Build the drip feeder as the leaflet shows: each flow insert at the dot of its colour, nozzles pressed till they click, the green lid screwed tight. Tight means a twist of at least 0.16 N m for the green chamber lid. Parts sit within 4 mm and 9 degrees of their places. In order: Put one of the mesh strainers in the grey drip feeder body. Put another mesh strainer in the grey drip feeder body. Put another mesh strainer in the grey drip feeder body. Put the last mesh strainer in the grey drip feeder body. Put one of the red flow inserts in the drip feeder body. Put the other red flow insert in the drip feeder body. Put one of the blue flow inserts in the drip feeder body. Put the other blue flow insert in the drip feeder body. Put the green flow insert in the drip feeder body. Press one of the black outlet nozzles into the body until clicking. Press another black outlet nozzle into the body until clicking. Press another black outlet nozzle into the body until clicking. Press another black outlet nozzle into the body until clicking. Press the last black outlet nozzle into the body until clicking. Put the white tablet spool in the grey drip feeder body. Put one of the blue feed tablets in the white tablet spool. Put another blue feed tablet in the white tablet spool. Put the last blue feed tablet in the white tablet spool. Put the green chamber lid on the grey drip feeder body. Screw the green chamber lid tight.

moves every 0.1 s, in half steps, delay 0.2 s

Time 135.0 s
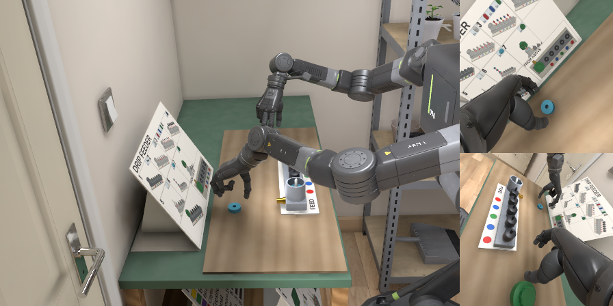C529 R522680618500600499455500411064t514507625i524586625m506586625r490540566l479539559e603654641 L487691535500600500595500470062t515492625i524415626m506415625r490460566l479461560e557636463

R496518552502486499500
R499512523
hold
hold
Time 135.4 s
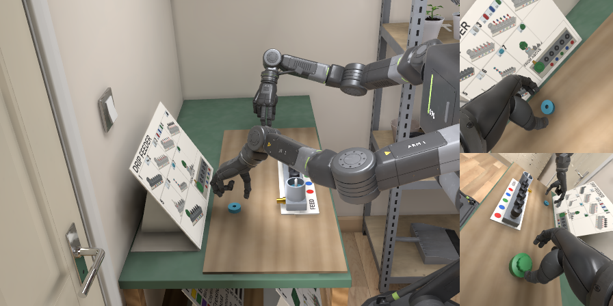C529 R520683635500600499468499405064t514507625i524586625m506586625r490540566l479539559e597649640 L487691535500600500595500470062t515492625i524415626m506415625r490460566l479461560e557636463

hold
L501512497t500496500i500504500m500505500
L501526497
L502540499t500496500i500504500m500505500
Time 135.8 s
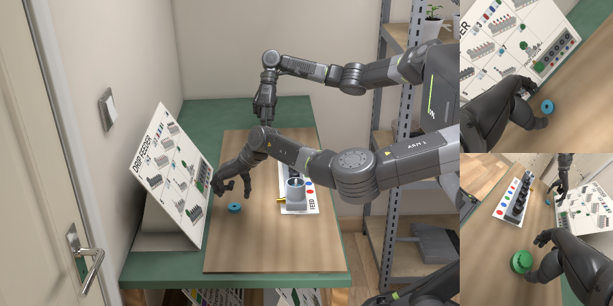C529 R520684636500600500469500405064t514507625i524586625m506586625r490540566l479539559e596649640 L487691535500600500595500470062t515492625i524415626m506415625r490460566l479461560e557636463

L502544499t500496500i500505500m500505500
L501540497t500496500i500505500m500505500
L501532497t500496500i500505500m500505500
L501516497t500496500i500506500m500505500
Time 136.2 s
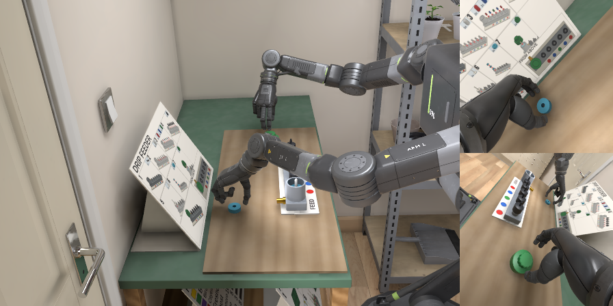C529 R520684637500600500469500405064t514507625i524586625m506586625r490540566l479539559e596649640 L487698535500600500595500469052t515487625i524420626m506421625r490460566l479461560e558639465

Lt500496500i500506500m500505500
Lt500496500i500506500m500505500
Lt500495500i500506500m500505500
Lt500495500i500506500m500505500
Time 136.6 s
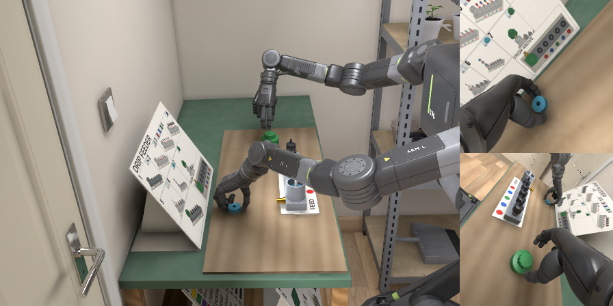C529 R520684636500600500469500405064t514507625i524586625m506586625r490540566l479539559e596649640 L487702535500600500595500469041t515483625i524427626m506427625r490460566l479461560e559641466

Lt500495500i500506500m500505500
Lt500498500i500502500m500501500
L503494497t500493499i499503499m500501499
L506480498t501488497i499505498m500503498r500500497l500500497
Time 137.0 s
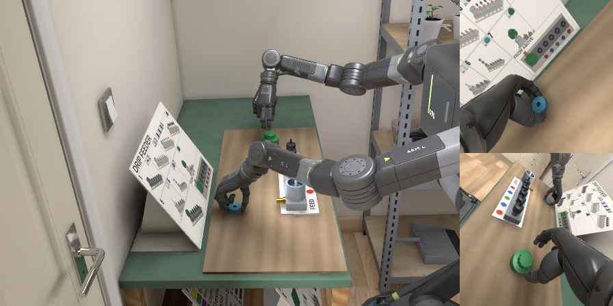C529 R520684636500600500469500405064t514507625i524586625m506586625r490540566l479539559e596649640 L487702535500600500595500470033t515480625i524433626m506432626r490460566l479461560e559641466

L510462499500502500500t501486497i499507498m500505498
L532444500500504500500r500500497l501500497e493474471
L558436498500508500500r500500497l501499498e494472454
L582436499500510500500l501499498e497474446
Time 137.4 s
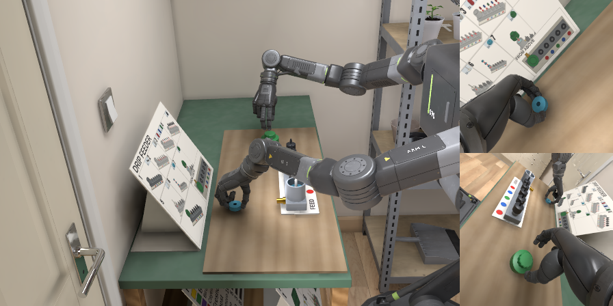C529 R520684636500600500469500405064t514507625i524586625m506586625r490540566l479539559e596649640 L487699536500600500595500469031t515478624i524432626m506432625r490460563l479461557e558640464

L592442498500510500500r500500497l500500498e501480449
L599446500500510500500r500500497l500500498
L601448499499510498500
L601444501499510498500r500499498l500499498
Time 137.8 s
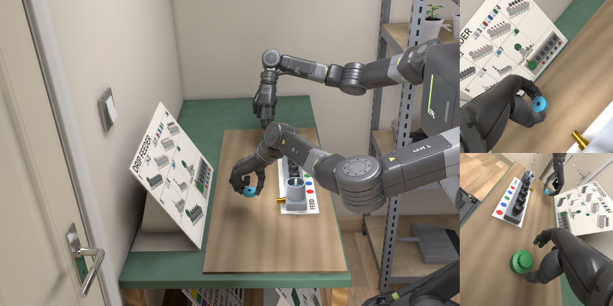C529 R520684636500600500469500405064t514507625i524586625m506586625r490540566l479539559e596648640 L501688536499600500593501464031t515478624i524432626m506432625r490460560l479460555e558635454

L601446499499510498500
L597456500499510498500e500482481
L590468500499510498500r499499499l500499498e500486485
L563490499e500496494
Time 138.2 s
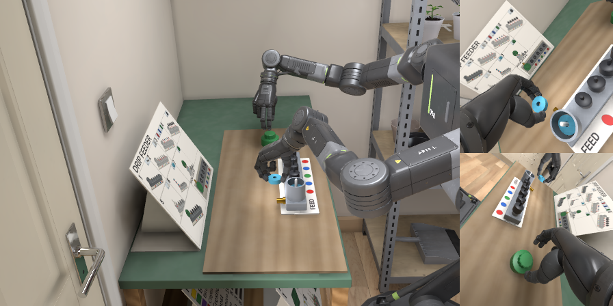C529 R520684637500600500469500405064t514507625i524586625m506586625r490540566l479539559e596649640 L519678536499600500591501458031t515478624i524432626m506432625r490459558l479459552e559633447

L535512499499504498500
L512516498r500499499
L504508499
hold
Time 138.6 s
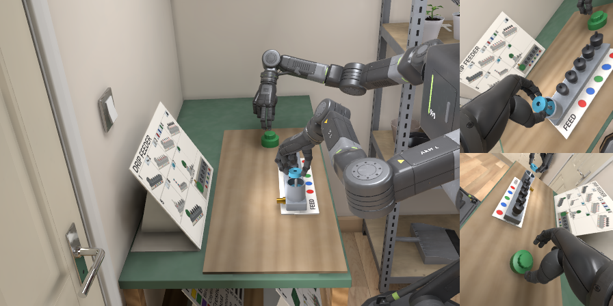C529 R520684636500600500469500405064t514507625i524586625m506586625r490540566l479539559e596649640 L532675536500600500589500454031t515478624i524432626m506432625r490458557l478458551e559632445

hold
R502510499t501502500i500497500m500497500 L502504499
R502524499t501505500i500495500m500495500 L502508499
R501540497i500495500 L502514499
